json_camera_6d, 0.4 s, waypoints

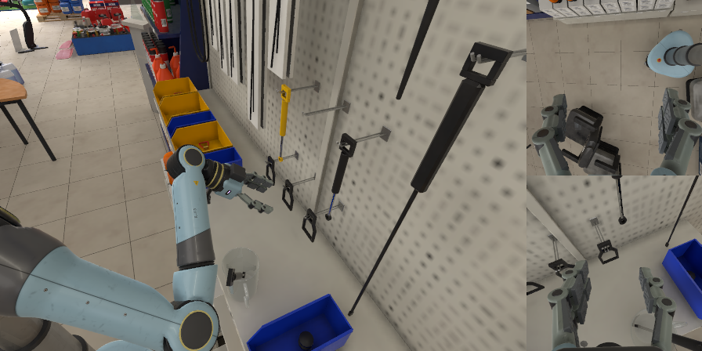R 11 58 717, 78 37 51, 8 74 -66, 62. L -872 -166 671, 11 55 83, 36 76 -54, 104. Camera 854, 2 -76 -66
{"right": {"position": [0.011, 0.058, 0.717], "rotation": [0.623, -0.560, -0.546, 0.085, 0.743, -0.664], "gripper": 0.062}, "left": {"position": [-0.872, -0.166, 0.671], "rotation": [0.926, -0.359, 0.117, 0.363, 0.757, -0.543], "gripper": 0.104}}

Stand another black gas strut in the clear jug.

{"right": {"position": [0.063, 0.012, 0.668], "rotation": [0.697, -0.597, -0.397, 0.168, 0.674, -0.719], "gripper": 0.062}, "left": {"position": [-0.872, -0.166, 0.671], "rotation": [0.926, -0.359, 0.118, 0.363, 0.757, -0.543], "gripper": 0.104}}
